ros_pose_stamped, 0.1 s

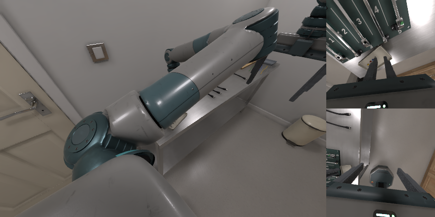R 628 111 294, 0 0 -100, 0 -100 0, 128. L 476 434 85, -7 -31 -95, 94 -33 4, 24. Camera 105 68 517, 43 59 -69, 81 -59 0
right_pose: {position: {x: 0.6283, y: 0.1112, z: 0.2939}, orientation: {x: 1.000, y: -0.001, z: -0.001, w: 0.001}}
right_gripper: {position: 0.1280}
left_pose: {position: {x: 0.4757, y: 0.4338, z: 0.0847}, orientation: {x: 0.808, y: 0.567, z: -0.120, w: 0.107}}
left_gripper: {position: 0.0243}

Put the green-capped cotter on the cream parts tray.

right_pose: {position: {x: 0.6281, y: 0.1114, z: 0.2939}, orientation: {x: 1.000, y: -0.001, z: -0.001, w: 0.000}}
left_pose: {position: {x: 0.5084, y: 0.4557, z: 0.0961}, orientation: {x: 0.838, y: 0.542, z: -0.036, w: 0.046}}
